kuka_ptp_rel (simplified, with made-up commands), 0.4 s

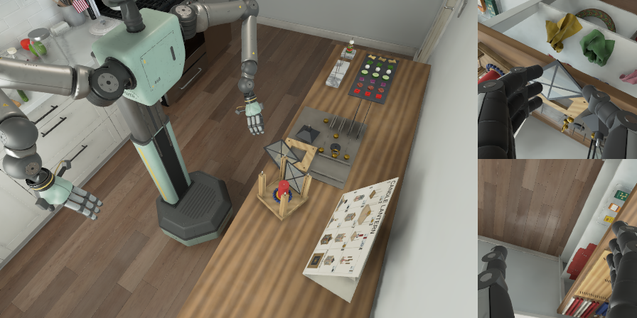R joints 40 139 -49 121 -72 31 67, 201 -592 424, 1 0 -100, 91 41 1, 126, tips 0 -75 145, 23 74 147, 0 74 147, -23 74 147. L joints 74 67 -122 124 -12 -32 40, 443 212 108, 46 -31 -83, -11 91 -40, 50, tips 0 41 145, 23 -26 147, 0 -26 147, -23 -26 147. Torso joints 925. Base. Camera 884 -689 1188, -33 51 -80, 88 48 -6

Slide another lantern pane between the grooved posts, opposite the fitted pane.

L: PTP_REL {A1 -9.33, A2 3.00, A3 -0.54, A4 -3.11, A5 22.15, A6 7.12, A7 -3.47}
L: GRIP(28.8)
L: SET_thumb({thumb_x 0.0, thumb_y -11.5, thumb_z 0.0})
L: SET_index({index_x 0.0, index_y 1.0, index_z 0.0})
L: SET_middle({middle_x 0.0, middle_y 1.0, middle_z 0.0})
L: SET_ring({ring_x 0.0, ring_y 1.0, ring_z 0.0})
